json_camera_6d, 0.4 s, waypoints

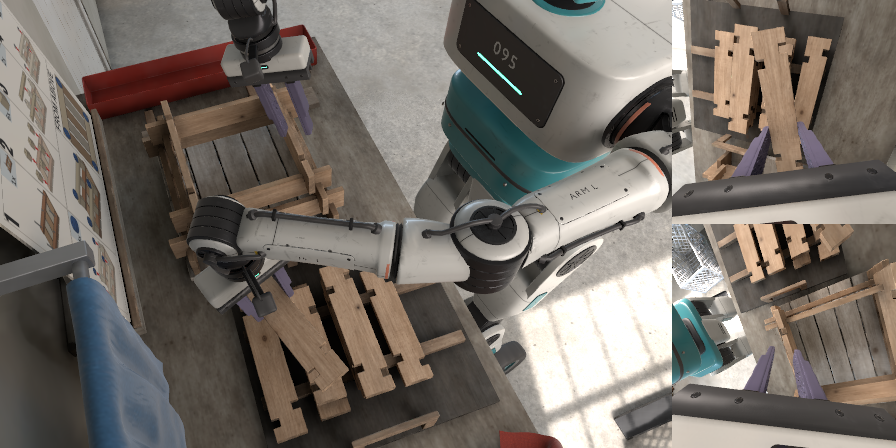R -71 -168 931, 23 55 81, -97 3 26, 34. L -102 120 847, 12 45 89, -77 61 -20, 49. Base. Camera 1709, 1 -54 -84
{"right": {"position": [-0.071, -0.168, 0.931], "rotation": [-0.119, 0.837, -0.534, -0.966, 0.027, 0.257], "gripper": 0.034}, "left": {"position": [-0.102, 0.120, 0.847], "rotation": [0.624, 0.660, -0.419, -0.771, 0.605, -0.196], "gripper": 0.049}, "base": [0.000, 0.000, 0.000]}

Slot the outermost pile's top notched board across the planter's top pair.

{"right": {"position": [-0.056, -0.141, 0.901], "rotation": [-0.476, 0.738, -0.478, -0.804, -0.146, 0.576], "gripper": 0.034}, "left": {"position": [-0.083, 0.072, 0.844], "rotation": [0.883, 0.397, -0.249, -0.439, 0.887, -0.142], "gripper": 0.039}, "base": [0.000, 0.000, 0.000]}
